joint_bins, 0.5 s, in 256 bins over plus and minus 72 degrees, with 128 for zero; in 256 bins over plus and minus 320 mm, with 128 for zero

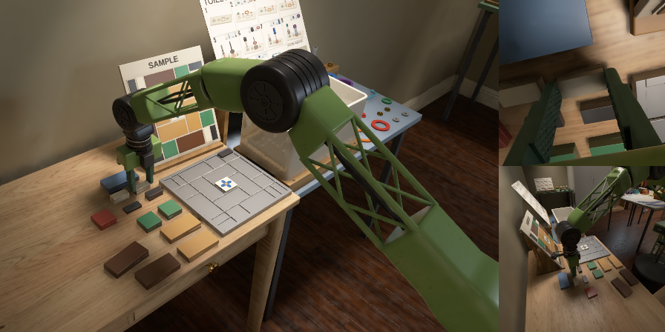R joints -3 58 67 0 55 7, 1070 59 17, 0 0 -100, -6 -100 0, 46. Torso joints 533. Base. Camera 242 667 890, 48 -63 -61, -74 -66 10

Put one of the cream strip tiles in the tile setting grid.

128 126 128 128 130 128 87 128 128 128 128
